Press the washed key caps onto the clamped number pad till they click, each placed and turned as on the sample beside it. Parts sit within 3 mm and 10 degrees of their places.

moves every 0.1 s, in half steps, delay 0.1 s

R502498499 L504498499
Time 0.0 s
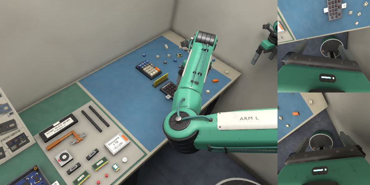C550 R675691470500600500593500537110e730670404 L565677412500600500593500537110e538631324

B502501503
B507504510
L499498498 B515509519
B523514529
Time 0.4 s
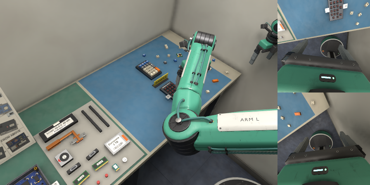C550 R671690471500600500592500539110e728670405 L562677411499600500592500539110e536631323

B530518538
R496500499 B535522547
B541526554
B545529560
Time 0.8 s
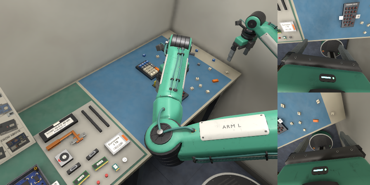C550 R638691477500600499587500550110e706670417 L537677405500600500587500550110e525631315

B549531565
B551534570
B553535572
B554536573
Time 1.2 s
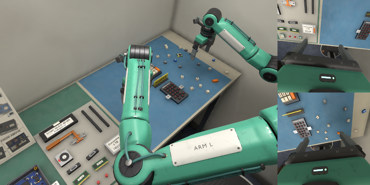C550 R585691478500600499575500566110e665670431 L501677386500600500575500566110e507631297

B554535573
B553535572
B551533568
B548531564
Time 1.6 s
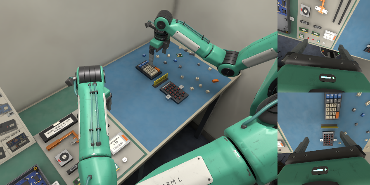C550 R529691466501600500560500580110e617670438 L466677359500600500559500581110e491631272

B543528558
B539525552
B533521544
B527516535
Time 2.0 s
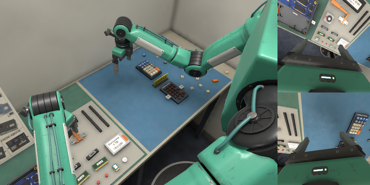C550 R487691449501600500545500589110e577670436 L443677332500600500545500589110e482631250

B520512526
B513507517
hold
hold
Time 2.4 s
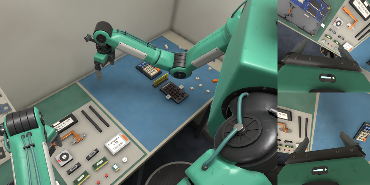C550 R471691440501600500539500592110e558670433 L435678321500600500539500592110e479631240

hold
L503498501
hold
hold
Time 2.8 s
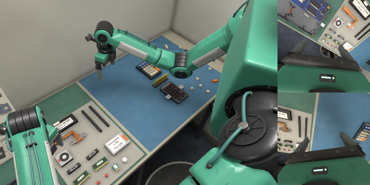C550 R472690440500600500539500592110e558670433 L436677321500600500539500592110e479631240

hold
hold
hold
hold
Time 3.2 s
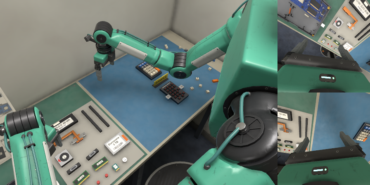C550 R472691440500600500539500592110e557670433 L435677321500600500539500592110e479631240

hold
R507504508498502501500
R523516524496508499500
R546532550493518498500
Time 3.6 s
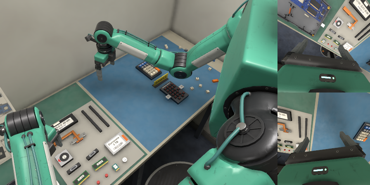C550 R472691441500600499540501592110e558670433 L435677321500600500539500592110e479631240

R572550577491528499500
R597562601489536499500
R622568620491542499500e597528519
R646564635496546499500e609524519
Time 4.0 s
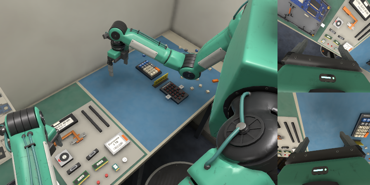C550 R489703459501600492560506580110e571675436 L435677321500600500539500592110e479631240

R668556645499550498500
R684544648502552499500
R691526645508552499500
R691506637512548498500
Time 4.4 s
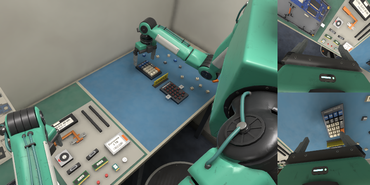C550 R525713490498600492585506553110e597679441 L435677321500600500539500592110e479631240

R677488621514542498500e609482523
R654476603516534499500e595476521
R626470583516526499500e575478517
R593472560512520498500e552482512
